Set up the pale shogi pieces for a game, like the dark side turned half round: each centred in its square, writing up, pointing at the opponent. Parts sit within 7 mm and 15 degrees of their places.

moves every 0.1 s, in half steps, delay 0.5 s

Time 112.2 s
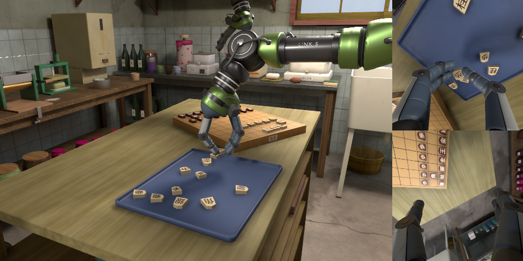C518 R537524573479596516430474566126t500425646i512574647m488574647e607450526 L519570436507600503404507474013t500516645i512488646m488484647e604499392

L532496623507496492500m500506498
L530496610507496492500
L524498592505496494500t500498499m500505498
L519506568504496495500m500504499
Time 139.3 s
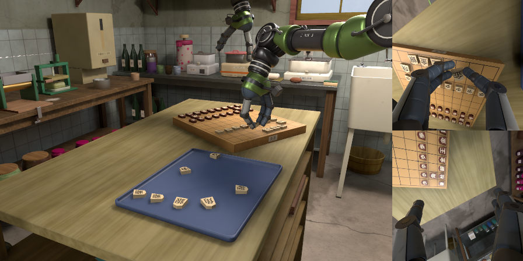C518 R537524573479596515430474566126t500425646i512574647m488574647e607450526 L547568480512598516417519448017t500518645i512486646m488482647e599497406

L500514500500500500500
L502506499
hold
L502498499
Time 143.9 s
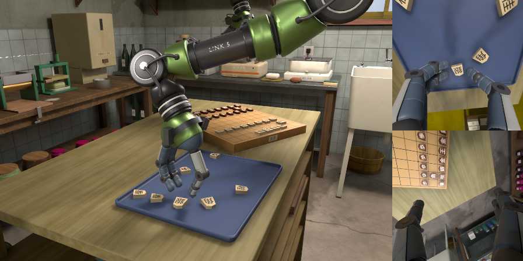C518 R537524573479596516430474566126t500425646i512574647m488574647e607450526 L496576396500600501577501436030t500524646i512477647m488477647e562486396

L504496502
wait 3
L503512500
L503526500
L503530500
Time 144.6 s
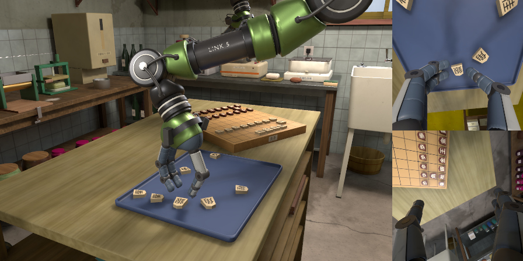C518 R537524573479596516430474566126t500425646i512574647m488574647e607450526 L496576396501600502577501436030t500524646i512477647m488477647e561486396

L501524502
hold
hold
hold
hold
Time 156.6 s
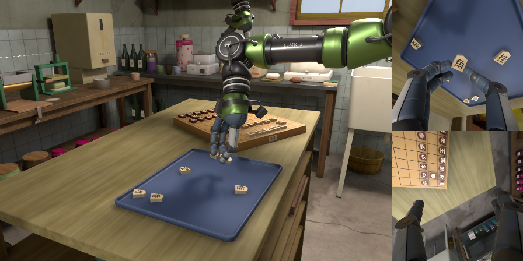C518 R537524573479596516430474566126t500425646i512574647m488574647e607450526 L517571429476597509532517407019t500518645i512481646m488484646e598498395

L528500594530398470500
L528502594526396468500
L528502594519394466500
L526502591512394466500
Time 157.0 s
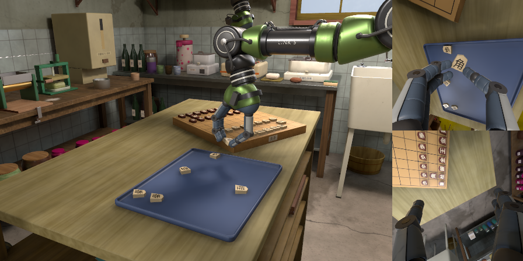C518 R537524573479596516430474566126t500425646i512574647m488574647e607450526 L522568445473595515579531447018t500518645i512481646m488484646e596498398

L525500586505400466500
L522500579501410472500
L518500567498422477500
L514508552495440484500
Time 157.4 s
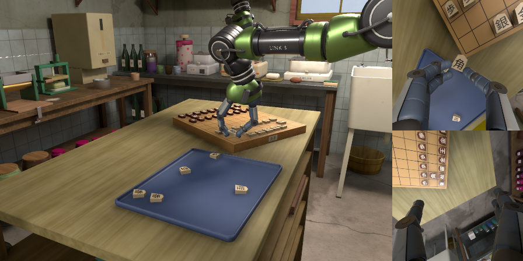C518 R537524573479596516430474566126t500425646i512574647m488574647e607450526 L527568461480597515598519507018t500518645i512481646m488484646e592497401

L510516537493456488500
L506526521493474490500t500499500
L503528510492486493500
L502526503
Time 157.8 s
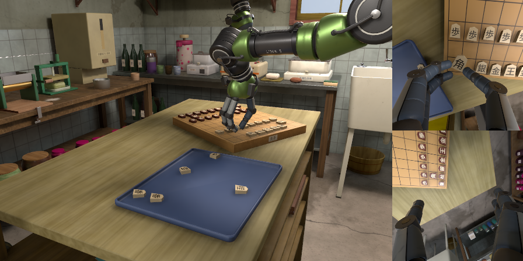C518 R537524573479596516430474566126t500425646i512574647m488574647e607450526 L532569476492599508580502560018t500518645i512481646m488484646e588495406

L500518500499498498500i500503499
hold
hold
hold
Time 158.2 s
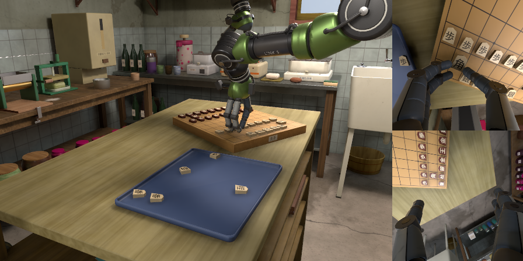C518 R537524573478596516430474566126t500425646i512574647m488574647e607450526 L533572482499600501562500578019t500519645i512481646m488484646e586494410

hold
hold
hold
hold
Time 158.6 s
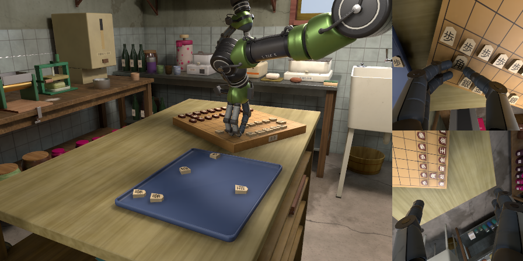C518 R537524573479596515430474566126t500425646i512574647m488574647e607450526 L533575482500600500561500579019t500519645i512481646m488484646e584493412

hold
Lt500499500i500501500
Lt500499500i500501500
L502498499500502500500t500502500i500498500m500498500
L502496499t500503500i500497500m500497500
L502486499t500504500i500496500m500496500
L502476496500498500500i500498500m500495500
L496466488t500502500i500499500
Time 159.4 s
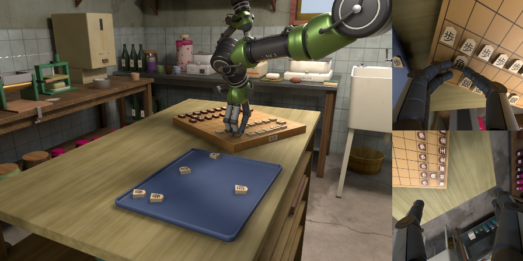C518 R537524573479596515430474566126t500425646i512574647m488574647e607450526 L533575482500600500561500579019t500519645i512481646m488484646e584493412

L489464478500500500500i500499500m500497501
L477474462500504500500t500501500m500498501
L465486446500506500500
L452496426498508501500m500499500
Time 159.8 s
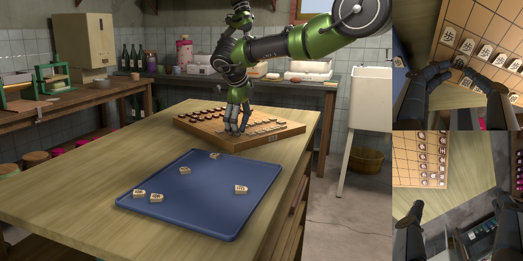C518 R537524573479596515430474566126t500425646i512574647m488574647e607450526 L533574482500600500561500579026t500522645i512478646m488481646e584493412

L441498412498510501500
L434498399497510500500
L430498393499510498500
L426500388499510498500
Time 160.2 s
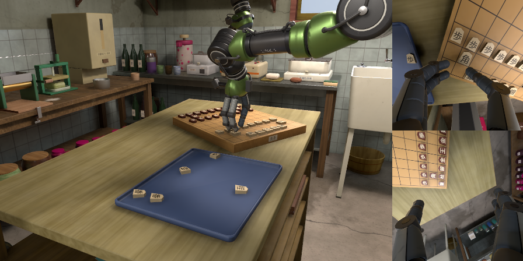C518 R537524573478596515430474566126t500425646i512574647m488574647e607450526 L531569478500600500562500579030t500524645i512477646m488478647e585494410

L426504388497512500500
L428512391497512500500
L433516398498510501500
L442520409498508501500
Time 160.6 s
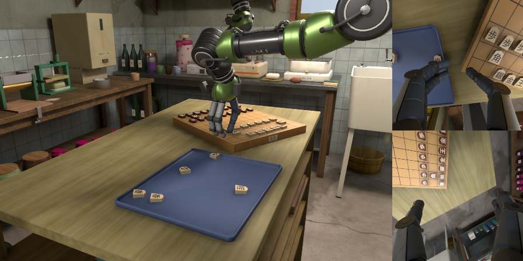C518 R537524573478596515430474566126t500425646i512574647m488574647e607450526 L520569463500600500566500575030t500524645i512477646m488477647e582494406

L452518423498508501500
L464518442
L476520458498506501500
L486516475
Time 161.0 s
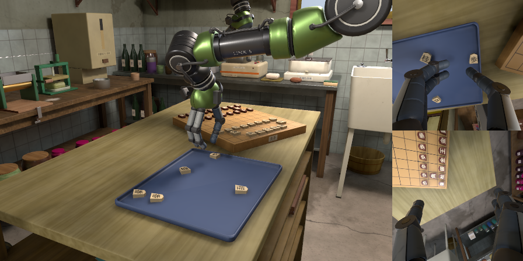C518 R537524573478596515430474566126t500425646i512574647m488574647e607450526 L509570446501600499570500571030t500524645i512477646m488477647e574492403

L492510486
L498504494500500500500
L502500499
hold
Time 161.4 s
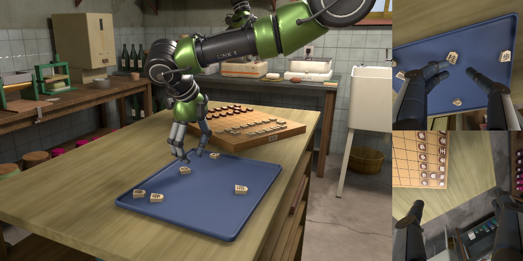C518 R537524573479596516430474566126t500425646i512574647m488574647e607450526 L499574431501600499574500567030t500524645i512477646m488477647e565488400

hold
hold
hold
hold
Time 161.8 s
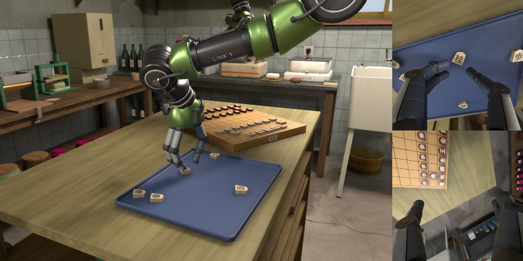C518 R537524573479596516430474566126t500425646i512574647m488574647e607450526 L497576428500600499575501566030t500524645i512477646m488477647e562486400

L503496500
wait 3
L503512500500498500500
L501526502
L501530502
L501524502
hold
L503504500
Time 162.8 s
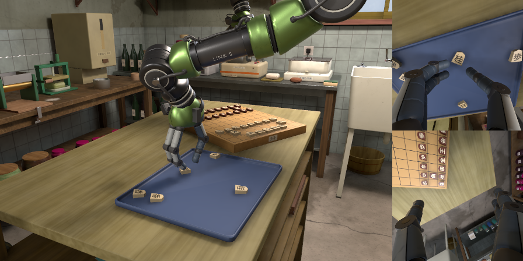C518 R537524573479596516430474566126t500425646i512574647m488574647e607450526 L497576429500600499575500567030t500524645i512477646m488477647e562486400

hold
hold
hold
L503500498500498500500t500496500i500504500m500504500
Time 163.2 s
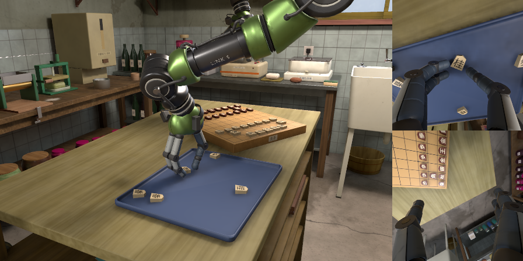C518 R537524573479596516430474566126t500425646i512574647m488574647e607450526 L497581429501600499574500567030t500524645i512477646m488477647e558484401

Lm500505500
Lt500495500i500504500m500505500
L502500499498498501500t500495500i500504500m500505500
L502502499498496501500t500499500i500500501m500501500
Lt500496499i500503499m500503499
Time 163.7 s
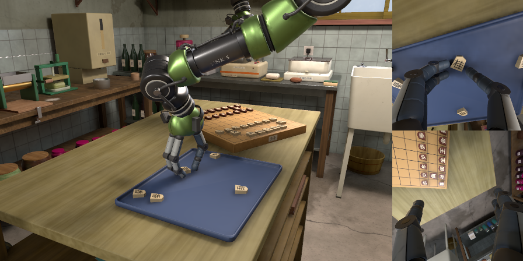C518 R537524573479596516430474566126t500425646i512574647m488574647e607450526 L497581429501600499574500567030t500524645i512477646m488477647e558483401

Lt500496499i500503499m500503499
L503498498i500503499
L503488498500502500500
L504474499500504500500i500503499
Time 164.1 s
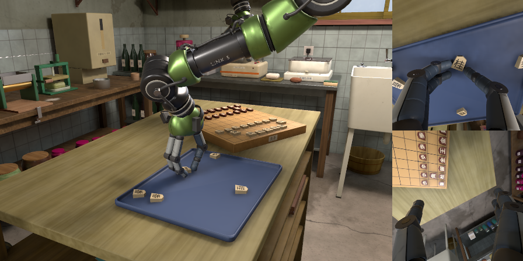C518 R537524573479596516430474566126t500425646i512574647m488574647e607450526 L497581429501600499573500568021t500520645i512481646m488482647e558483401

L510460507m500501500
L520452520502498499500
L538454537502494496500
L552460556504490492500
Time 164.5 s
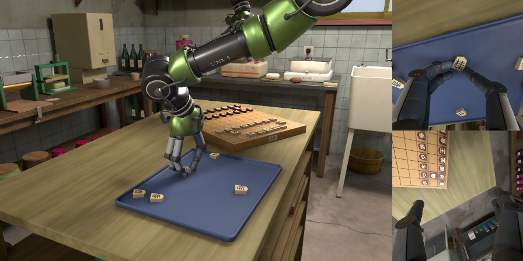C518 R537524573479596516430474566126t500425646i512574647m488574647e607450526 L497581429501600499572500569017t500518645i512482646m488485646e558484401

L571466574504488489500
L584468592506484488500
L595476604509484488500
L603484610510482487500
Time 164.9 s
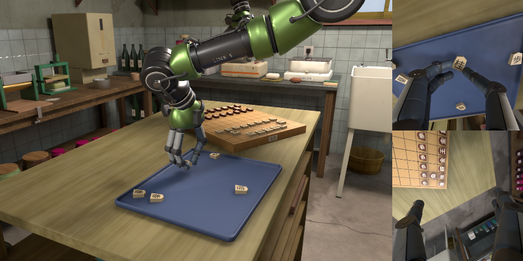C518 R537524573479596516430474566126t500425646i512574647m488574647e607450526 L498576430501600499573500568016t500517645i512482646m488486646e563487400

L603492610510484487500
L598494604510484487500
L584496592509486488500
L572500576510488490500t500497499i500504499
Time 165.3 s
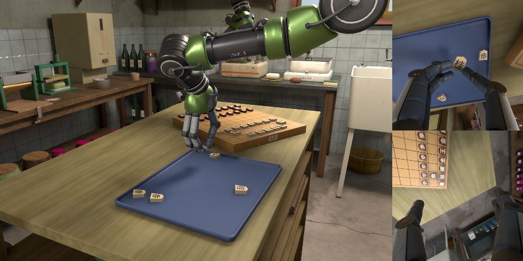C518 R537524573479596516430474566126t500425646i512574647m488574647e607450526 L509570442506600501568495573016t500517645i512482646m488486646e572491402

L553508558507492492500
L540518540506494495500
L526524525t500498499i500503499
L515528514
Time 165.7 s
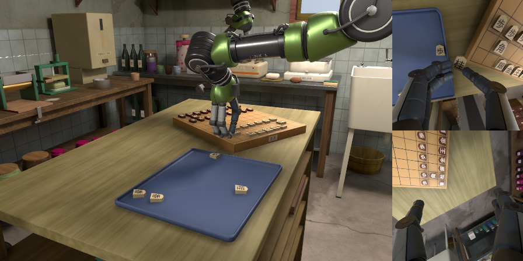C518 R537524573479596516430474566126t500425646i512574647m488574647e607450526 L526568461513599507560486579016t500517645i512482646m488486646e583494403

L506524505t500499500
L503518500
hold
hold
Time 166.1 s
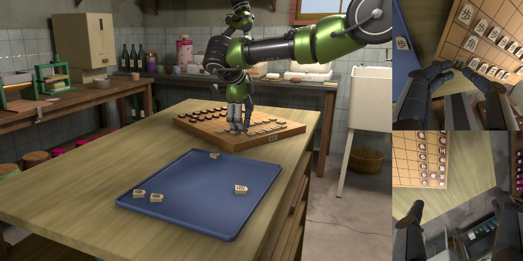C518 R537524573479596515430474566126t500425646i512574647m488574647e607450526 L536569472517598512555481581016t500517645i512482646m488486646e586495404

hold
hold
hold
L500500497
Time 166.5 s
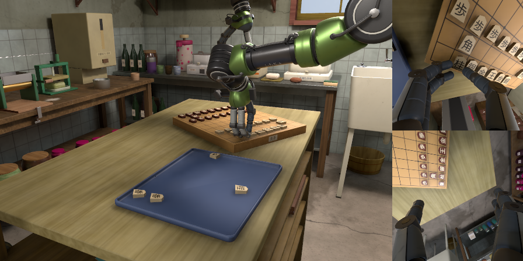C518 R537524573479596516430474566126t500425646i512574647m488574647e607450526 L538574475517598513554479582016t500518645i512482646m488486646e586495405

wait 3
Li500502500
Lt500499500i500501500
L502498499500502500500t500501500i500499500m500499500
L502496499t500503500i500498500m500497500
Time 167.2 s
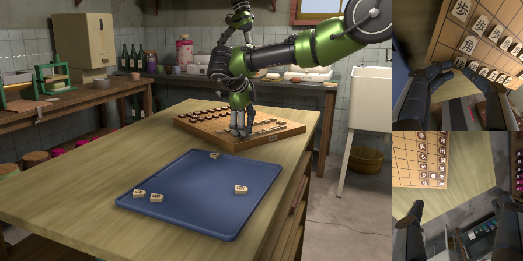C518 R537524573479596515430474566126t500425646i512574647m488574647e607450526 L538574475517598513554479582016t500518645i512482646m488486646e586495405

L502486499t500504500i500497500m500496500
L500476497500498500500t500505500i500495500m500494500
L494466492498498501500i500497500m500494501
L485462484497500502500m500495501
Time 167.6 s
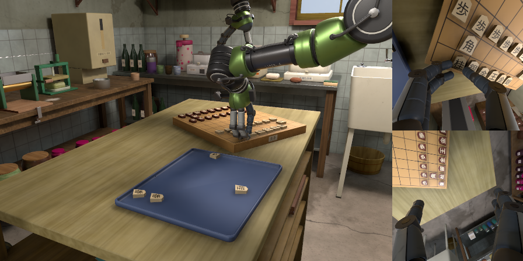C518 R537524573479596515430474566126t500425646i512574647m488574647e607450526 L538574474517598513554479582017t500518645i512482647m488486646e586495405

L470472470495504506500t500501500
L456486458493506510500m500498500
L438498441489508516500i500499500
L426504431487510520500m500499500
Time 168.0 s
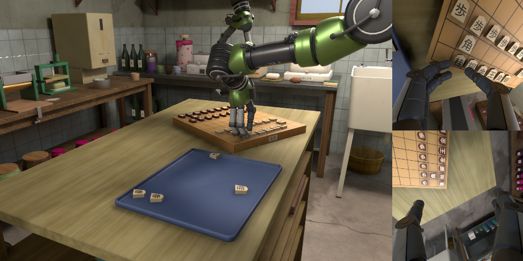C518 R537524573479596515430474566126t500425646i512574647m488574647e607450526 L538572474517598513554479582026t500523645i512478647m488482646e586495405

L427514430487510520500
L438524437489508516500
L451534452491506512500
L466540465493504510500
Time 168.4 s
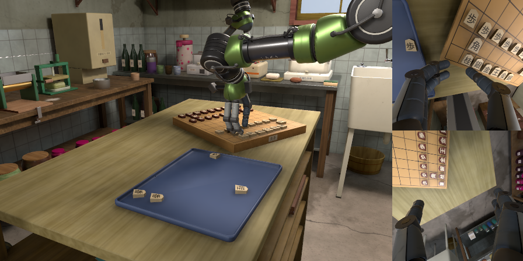C518 R537524573479596515430474566126t500425646i512574647m488574647e607450526 L532568469514599510556484581029t500524645i512477647m488478646e586495404

L480532480
L492518489498502504500
L496506495
hold
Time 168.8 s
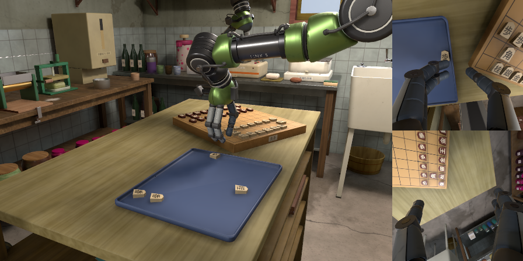C518 R537524573479596516430474566126t500425646i512574647m488574647e607450526 L519571457504600503562496578030t500524645i512477647m488477646e582494403

L502498499
hold
hold
L494508495
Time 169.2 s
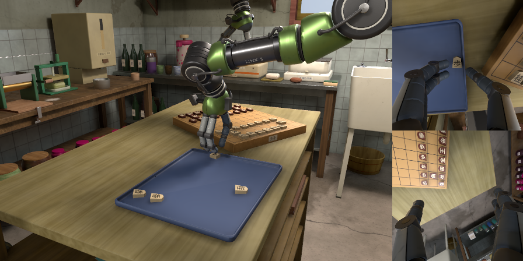C518 R537524573479596516430474566126t500425646i512574647m488574647e607450526 L516576454500600500563500578030t500524645i512477647m488477646e579493404

L487516490
L487518490
L491514492
L490508487
L485504476
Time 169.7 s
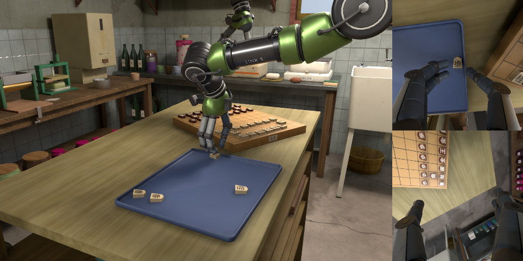C518 R537524573479596516430474566126t500425646i512574647m488574647e607450526 L515576454500600500563500577030t500524645i512477647m488477646e578493404

L481502472
L482500473
L486498481
L490496487
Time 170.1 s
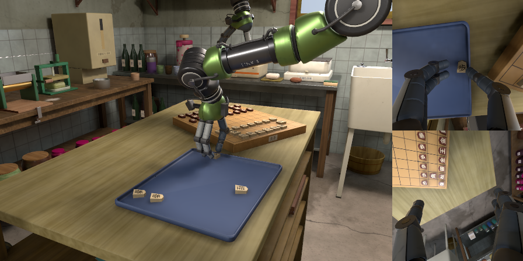C518 R537524573479596516430474566126t500425646i512574647m488574647e607450526 L513579452500600500563500577030t500524645i512477647m488477646e576492405

L500492497
L509486506498498501500
L512486506500494500500
L511488504500486500500
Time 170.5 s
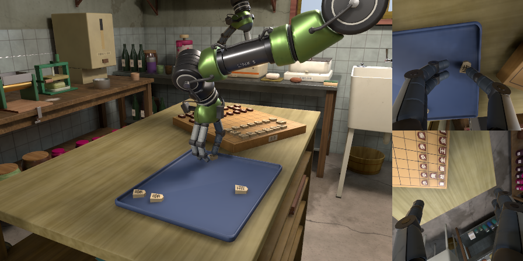C518 R537524573479596515430474566126t500425646i512574647m488574647e607450526 L510580448500600500563500577030t500524645i512477647m488477646e573491404

L510492500500472500500
L512492496499460498500
L514492495499452498500
L514492495500452500500
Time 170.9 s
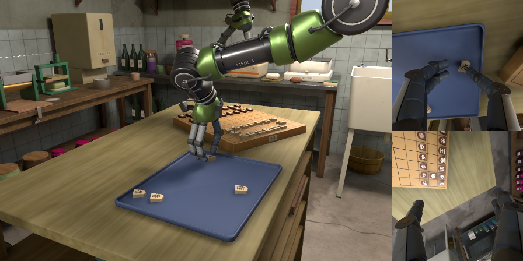C518 R537524573479596516430474566126t500425646i512574647m488574647e607450526 L510578448500600500563500578030t500524645i512477647m488477646e573491404

L513494498500458500500
L510494497500468500500
L507496500500480500500
L504496499
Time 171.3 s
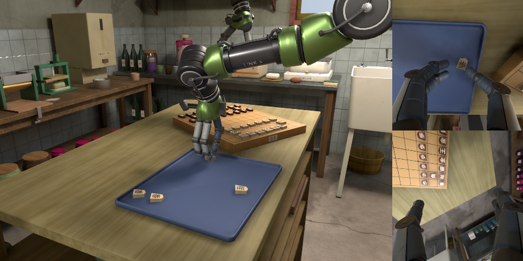C518 R537524573479596515430474566126t500425646i512574647m488574647e607450526 L511577448501600500552500586030t500524645i512477647m488477646e578493402

L503498498500496500500
L502498499
hold
hold
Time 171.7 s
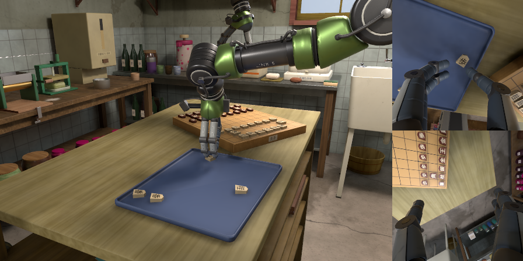C518 R537524573479596516430474566126t500425646i512574647m488574647e607450526 L513576447501600499526500596030t500524645i512477647m488477646e584495399

L504504502498520501500t500498500i500502500m500501500
L504512505498536501500t500496499i500503499m500503499
L504520505500536500500t500499500i500501500m500501500
L501522504500522500500t500497499i500503499m500503499
L503520500t500501501i500500501m500500501
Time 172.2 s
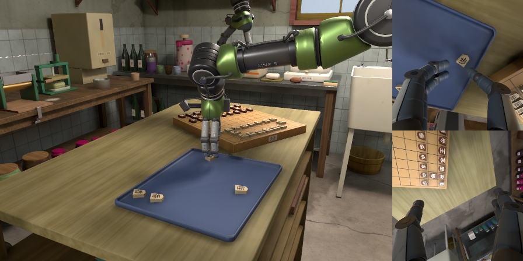C518 R537524573479596516430474566126t500425646i512574647m488574647e607450526 L513576447501600499523500597030t500524645i512477647m488477646e585496399

L501516502
hold
hold
hold
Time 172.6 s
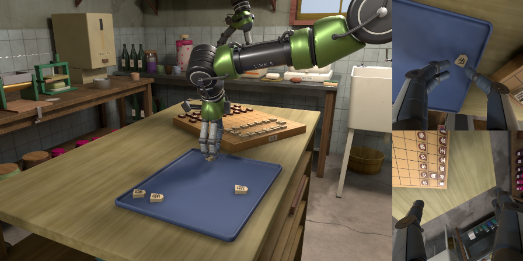C518 R537524573479596516430474566126t500425646i512574647m488574647e607450526 L513578448501600499538501593026t500522645i512478646m488479646e582495400

hold
Li500500499
Lt500496500i500505500m500505500
Lt500495500i500506500m500506500
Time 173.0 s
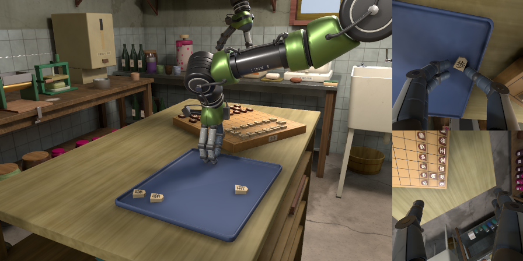C518 R537524573479596516430474566126t500425646i512574647m488574647e607450526 L513581448501600499541501591027t500522646i512478647m488479647e580494401

L503500498500502500500t500495500m500506500
L502502496t500499499i500501499m500502499
L502502496500502500500t500495499i500504499m500504499
L502502499500502500500m500504499
L502502499500502500500t500495499i500504499
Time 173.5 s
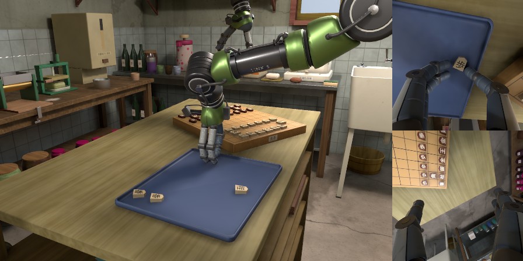C518 R537524573479596516430474566126t500425646i512574647m488574647e607450526 L513581449501600499541501591025t500522646i512479647m488480647e580494401

L502502499500502500500
L502500499
L502488499500498500500
L503476500500496500500
